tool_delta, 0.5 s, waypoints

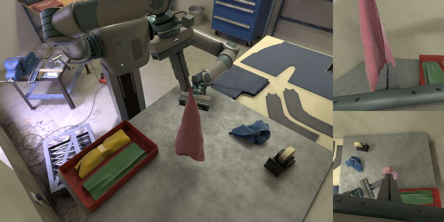R 37 440 510, 26 93 -27, -81 6 -58, 3. L 40 674 520, -34 21 -92, -94 -1 34, 2. Base. Camera 887, -4 73 68, 100 5 0

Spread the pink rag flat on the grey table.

R500504499501500508497 L502495488500494504503 B500500500
